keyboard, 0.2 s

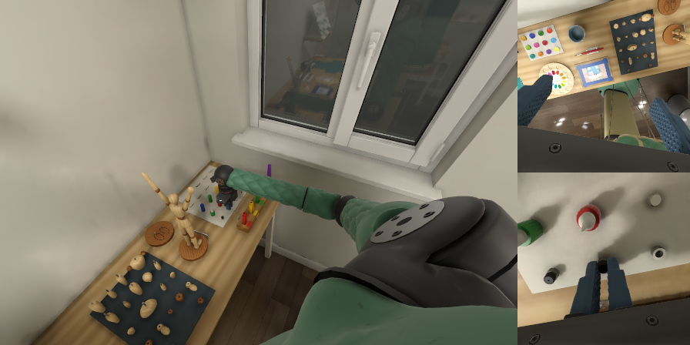R -137 841 642, 0 100 0, 43 0 90, 10. L -547 102 135, 0 100 0, 80 0 60, 110. Base. Head -37 43. Camera 1652, 0 69 72, 100 0 0

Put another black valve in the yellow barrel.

R> d3 r15 s1 x10
